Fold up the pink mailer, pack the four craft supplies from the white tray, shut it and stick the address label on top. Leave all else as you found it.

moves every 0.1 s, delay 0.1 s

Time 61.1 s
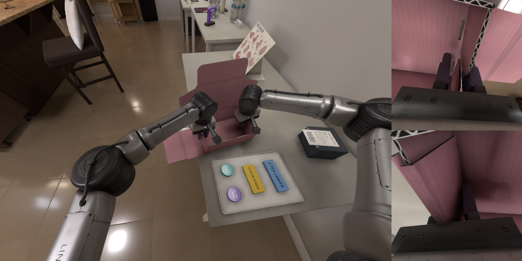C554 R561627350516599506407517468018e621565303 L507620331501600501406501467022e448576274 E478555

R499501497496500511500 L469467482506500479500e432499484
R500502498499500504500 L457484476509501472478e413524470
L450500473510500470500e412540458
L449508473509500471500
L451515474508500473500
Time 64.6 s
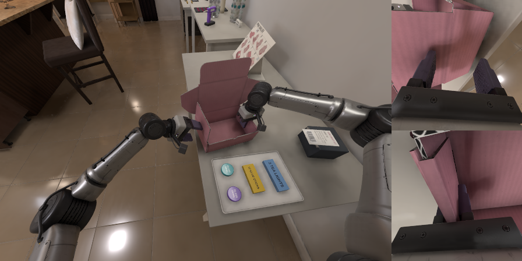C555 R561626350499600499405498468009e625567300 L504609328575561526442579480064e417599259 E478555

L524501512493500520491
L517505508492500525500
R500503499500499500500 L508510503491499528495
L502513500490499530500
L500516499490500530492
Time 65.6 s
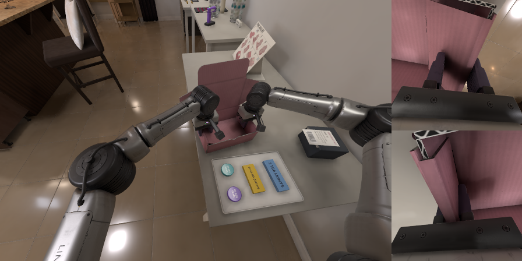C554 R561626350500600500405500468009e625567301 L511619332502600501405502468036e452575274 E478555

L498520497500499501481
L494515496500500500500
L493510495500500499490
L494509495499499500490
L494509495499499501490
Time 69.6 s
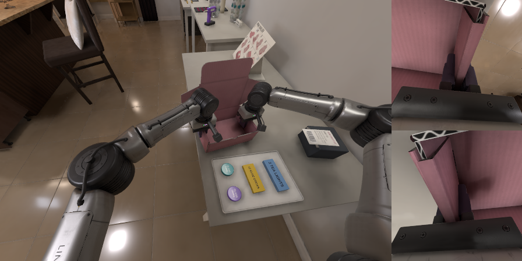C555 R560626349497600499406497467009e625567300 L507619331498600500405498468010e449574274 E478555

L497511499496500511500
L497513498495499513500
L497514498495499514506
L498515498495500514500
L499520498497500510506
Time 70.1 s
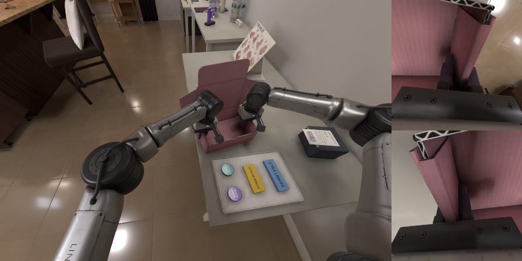C555 R561626350500600500405500468009e625567301 L506623331484599495407483468016e457574275 E478555

L499525498498499507506
L500528497498499504506
L501528497499499504506
L501521496
L501520496
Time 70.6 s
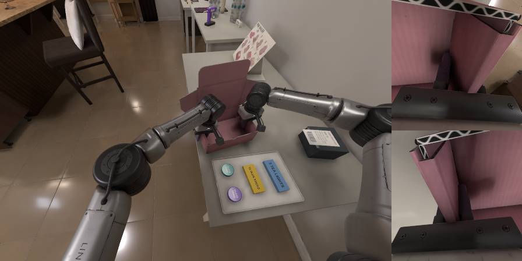C554 R561626350500600500405500468009e625567300 L506627331478597493408477468022e460576274 E478555

hold
hold
L501520496498500504506
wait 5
R500501498500500500519 L501509496499500503510e507501501
R500499498 L501501496499500503507e505495501
Re500498500 L501499496
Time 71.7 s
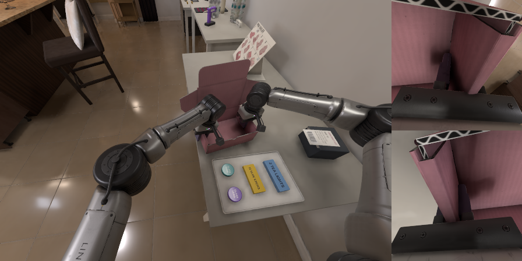C554 R561626350500600500405500468009e625567300 L506627331478597493408477469021e460576274 E478555

R500496499 L501496497499500502500
R500483499 L502484498501500497500
R501467499500500500534 L502467499504500490522
R500453498 L503452500506499484500
R499452495e503483496 L500449498505500483500
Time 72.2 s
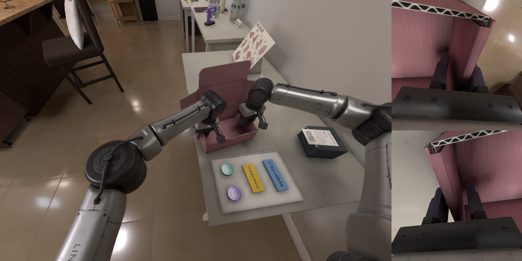C555 R561619349500600500405500468037e626565300 L507620330484598495407483468028e456572275 E478555

R492467480500497500500e504486495 L485464491503505488500
R484487462499494500500 L466483483501509495500
R476499448499493500500 L451494477500512500500
R472501442500492500500 L443493474499514501500e442496483
R471500440500491500500 L441493474499515500500e439496477
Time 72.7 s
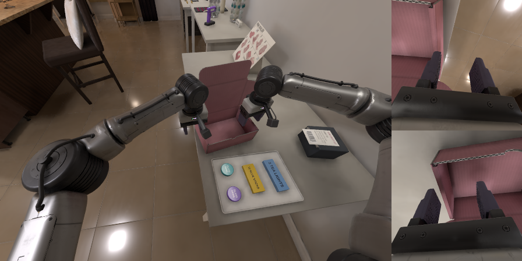C555 R555605335500600500408500461061e628559298 L496603324500600501403500478050e434566271 E478555

R472499442499491500500 L441493475499515500500
R475499446499492500500 L442493474500515500500
R479501453499493500500 L441494474500515501500
R487501471 L441493474499515501500
R494501489 L441493474499515500500
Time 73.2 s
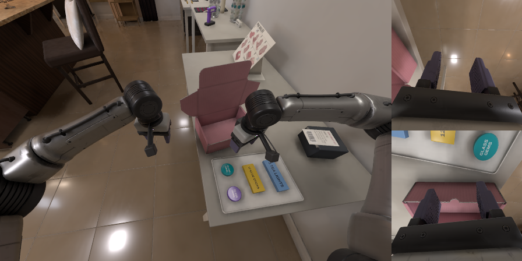C555 R543604307500600501414501448061e624557301 L466599310500600501400500504050e405566257 E478555

L442493475499514500500e458496460
R500500501e499498500 L443493475499514500500
L447493476499513501500
L456494480500511501500
R500501500500499500500 L474498489500507500500
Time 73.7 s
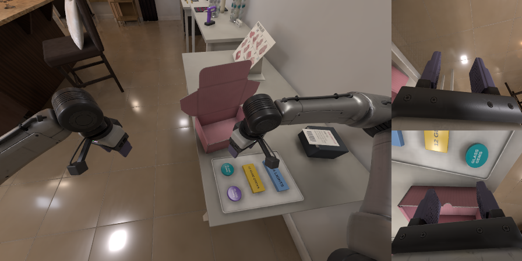C555 R541604304500600500415500448061e623557302 L437595297500600500404500529050e384564236 E478555

L491499496
hold
hold
hold
hold
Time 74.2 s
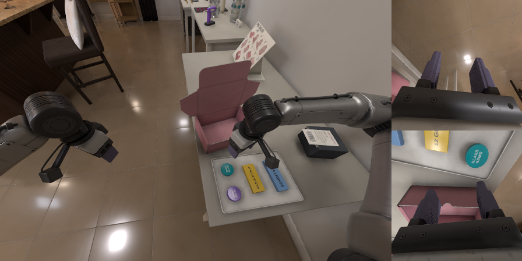C555 R541604304500600500415500447061e623557301 L430594294500600500406500535050e380565231 E478555

B500500496
B500500484
B500500467
B500500450
B500501437
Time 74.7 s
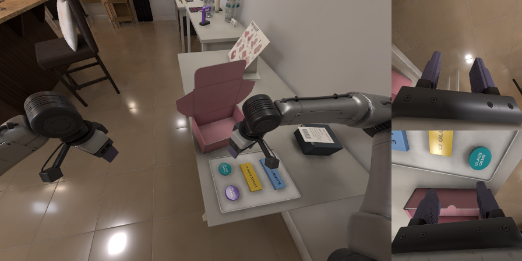C555 R541605304500600500415500447061e623557302 L430594294500600500406500535050e381565231 E478555

B500501431
B500501431
B500500435
B500500445
B500500460
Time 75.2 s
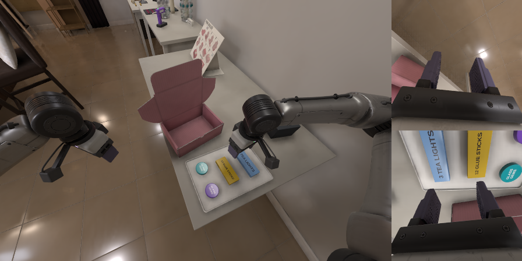C555 R541605304500600500415500447061e623557301 L430594294500600500406500535050e380565231 E478555

B500500478
hold
hold
hold
hold
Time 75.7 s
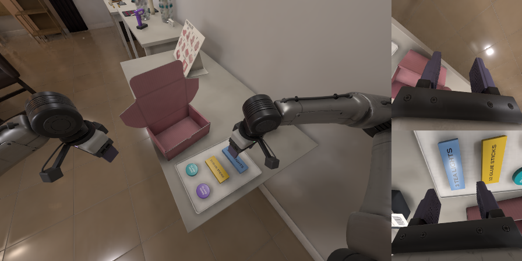C555 R541605304500600500415500447061e623557302 L430594294500600500406500535050e380565231 E478555

hold
R501518501500501500500
R502537501
R503548500500502500500
R503547501
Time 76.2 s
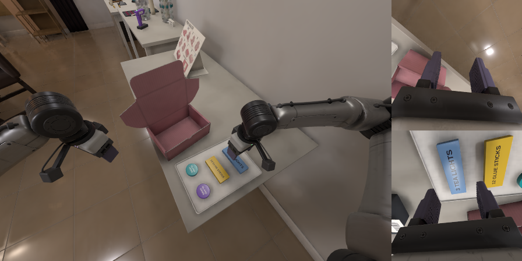C555 R541612305500600500415500448061e623560302 L430594294500600500406500535050e380565231 E478555

R503540501500502500500
R502529501500501500497
R501516501e498502501
R500506500500500500497e499498501
R500500500
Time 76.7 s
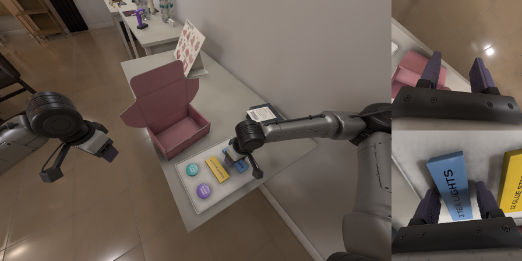C555 R543630305500600500414500450061e623567303 L430594294500600500406500535050e380565231 E478555

R500499500500500500497
hold
R500500500500500500497
hold
R500500500500500500497
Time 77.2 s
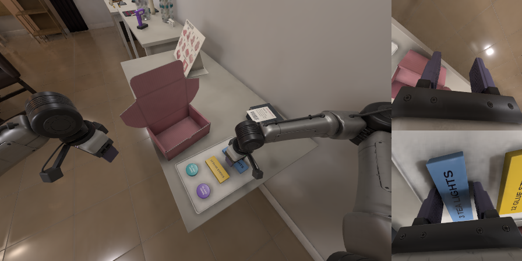C555 R543630305500600500414500450052e623567303 L430594294500600500406500535050e380565231 E478555

hold
R500499500500500500497
hold
R500500500500500500497
hold
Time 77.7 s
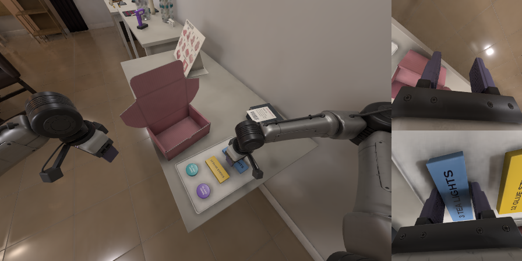C555 R543630305500600500414500450046e623567303 L430594294500600500406500535050e380565231 E478555

R500500500500500500497
hold
R500500500500500500497
hold
R500497500500500500497
R500479500500500500497
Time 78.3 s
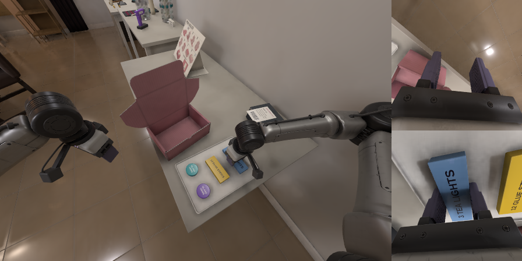C555 R543630305500600500414500450040e623567303 L430594294500600500406500535050e380565231 E478555

R499458501500500500497
R495444503500500500497
R488442507500499500497
R470458517500498500497e470478517
R452479526500496500497e451483527
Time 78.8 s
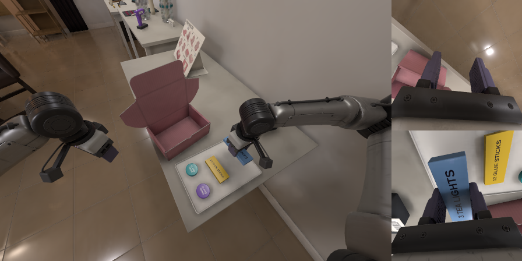C555 R539606307500600500414500449040e622559303 L430595294500600500406500535050e380565231 E478555

R441495532500495500497e441490530
R439501533500495500497e441494526
R440503532500495500497
R441504532501495500497
R441504533501495501497
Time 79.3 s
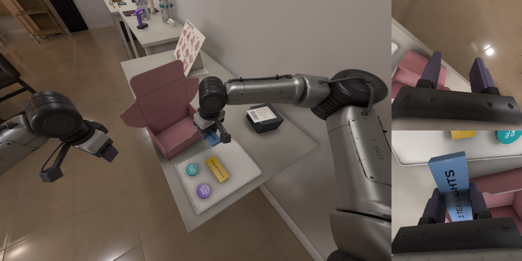C555 R509604323501600499419500442040e594553315 L430594294500600500406500535050e380565231 E478555

R441504532501496501497
R447503529500496500497e443502505
R456503524500497500497
R475502514501498501497
R491502506501499501497
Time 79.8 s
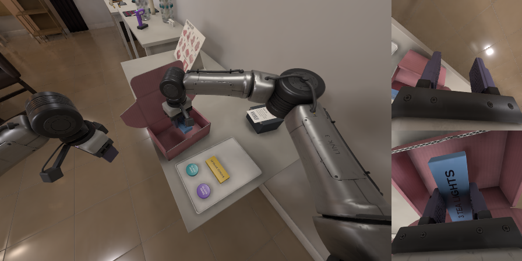C555 R483605336500600499423500436040e564555319 L430595294500600500406500535050e380565231 E478555

R501501501501500500497
R501501500501500500497
R500500500501500500497
R500503501500500500497
R500518501500500500497
